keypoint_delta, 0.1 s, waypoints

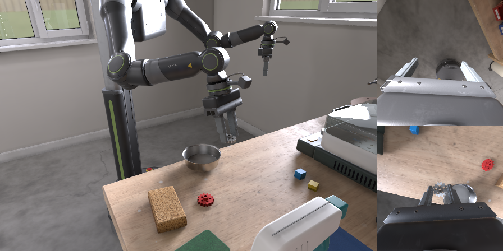R 102 339 650, 19 96 -19, -69 0 -72, 37. L 391 334 1359, 0 100 0, -29 0 -96, 110. Camera 431, -1 42 91, 100 3 0

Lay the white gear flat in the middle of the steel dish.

R431505495490501480493502506 L499500500501500500501500500
